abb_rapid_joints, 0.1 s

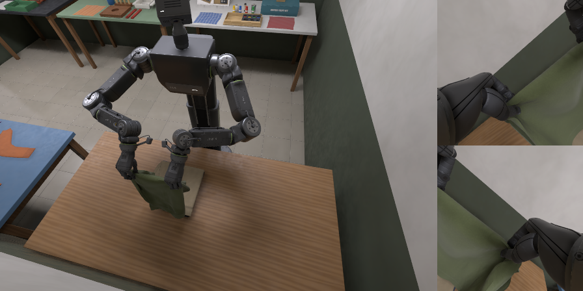R joints 70 34 -72 105 31 -78 69, 602 -86 311, 21 6 -98, 98 -2 21, 2, tips 14 29 105, 14 44 106, 4 43 105, -10 38 102, -23 40 92. L joints 59 31 -57 103 28 -78 55, 609 86 310, 21 -8 -98, -98 6 -21, 2, tips 14 -24 105, 19 -40 105, 2 -39 105, -11 -39 102, -23 -40 92. Torso joints 841. Base. Camera 878 362 1045, -55 -15 -82, -21 98 -4
T_ROB_R: MoveAbsJ [70.4,34.3,-72.0,104.9,31.4,-77.8,69.5], vmax, fine, tool0;
T_ROB_R: g_MoveTo 1.8;
T_ROB_R: Set_thumb [14.0,29.2,105.1];
T_ROB_R: Set_index [14.0,44.3,105.8];
T_ROB_R: Set_middle [4.0,43.0,105.3];
T_ROB_R: Set_ring [-10.0,38.1,102.0];
T_ROB_R: Set_little [-23.3,39.8,92.0];
T_ROB_L: MoveAbsJ [59.1,30.6,-56.6,103.1,28.1,-78.4,54.7], vmax, fine, tool0;
T_ROB_L: g_MoveTo 2.3;
T_ROB_L: Set_thumb [13.7,-24.4,105.2];
T_ROB_L: Set_index [19.2,-39.9,104.8];
T_ROB_L: Set_middle [2.1,-38.8,105.2];
T_ROB_L: Set_ring [-10.9,-38.8,102.1];
T_ROB_L: Set_little [-23.5,-39.8,92.1];
Set_torso [840.5];
Set_base [0.0,0.0,0.0];

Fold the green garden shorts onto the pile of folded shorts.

T_ROB_R: MoveAbsJ [72.8,32.6,-73.9,96.2,34.8,-69.6,63.0], vmax, fine, tool0;
T_ROB_R: g_MoveTo 0.1;
T_ROB_R: Set_thumb [15.1,53.1,94.9];
T_ROB_R: Set_index [15.9,29.7,100.2];
T_ROB_R: Set_middle [4.1,36.9,102.2];
T_ROB_R: Set_ring [-9.7,36.6,101.2];
T_ROB_R: Set_little [-23.3,40.2,92.0];
T_ROB_L: MoveAbsJ [62.3,29.6,-58.5,94.3,32.5,-70.2,47.7], vmax, fine, tool0;
T_ROB_L: g_MoveTo 0.2;
T_ROB_L: Set_thumb [14.8,-51.0,95.2];
T_ROB_L: Set_index [15.7,-27.9,99.0];
T_ROB_L: Set_middle [3.9,-33.1,102.1];
T_ROB_L: Set_ring [-10.8,-38.2,101.8];
T_ROB_L: Set_little [-23.3,-39.7,92.1];
Set_base [-0.1,0.0,0.0];
